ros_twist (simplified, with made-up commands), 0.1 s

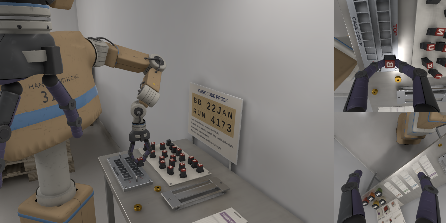R 339 -372 481, 0 0 -100, 0 100 0, 126, tips 0 -74 146, 0 74 147. L 188 319 84, 0 0 -100, 75 66 0, 16, tips 0 16 146, 0 -17 146. Base. Camera 580 -618 630, -26 92 -30, 96 28 0

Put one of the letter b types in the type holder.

right_twist: {linear: {x: 0.000, y: 0.000, z: 0.000}, angular: {x: 0.00, y: 0.00, z: 0.00}}
right_gripper: {position: 0.126}
right_thumb: {thumb_x: 0.000, thumb_y: 0.000, thumb_z: 0.000}
right_index: {index_x: 0.000, index_y: 0.000, index_z: 0.000}
left_twist: {linear: {x: -0.003, y: -0.040, z: -0.077}, angular: {x: 0.01, y: 0.01, z: 0.02}}
left_gripper: {position: 0.002}
left_thumb: {thumb_x: 0.000, thumb_y: 0.000, thumb_z: 0.000}
left_index: {index_x: 0.000, index_y: 0.000, index_z: 0.000}
cmd_vel: {linear: {x: 0.000, y: 0.000}, angular: {z: 0.00}}
